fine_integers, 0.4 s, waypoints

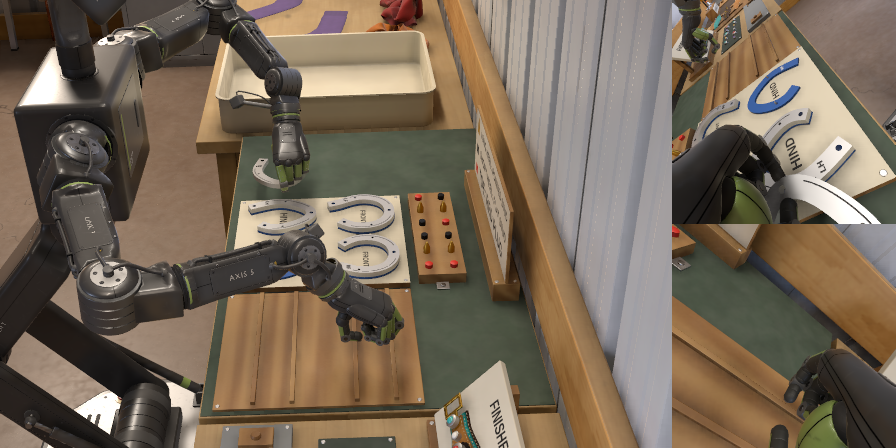R 528 -393 46, 0 -1 -100, 100 -1 0, 13, tips 18 27 106, 18 67 108, 6 44 74, -10 40 66, -21 39 59. L 371 140 40, -1 0 -100, -9 100 0, 8, tips 18 -30 107, 18 -62 108, 6 -45 63, -10 -43 56, -22 -42 51. Base. Camera 483 -1626 1076, 0 84 -54, 100 -2 -4
52801,-39283,4631,22255,22021,-78,1307,1765,2713,10632,1775,6671,10817,647,4370,7383,-1010,4013,6599,-2116,3921,5938,37067,14036,3986,1461,-31265,35,846,1811,-2978,10734,1786,-6184,10770,647,-4465,6302,-1002,-4289,5594,-2178,-4199,5065,0,0,0

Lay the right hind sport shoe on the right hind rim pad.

52797,-39276,4709,22170,22072,-22,1252,1761,2722,10624,1776,6605,10822,648,4336,7355,-1014,4011,6595,-2087,3895,5950,38134,9360,3999,6393,-30637,49,0,1664,-4172,10035,1971,-5070,10210,649,-4473,6304,-1033,-4231,5628,-2140,-4200,5061,-5,-9,2
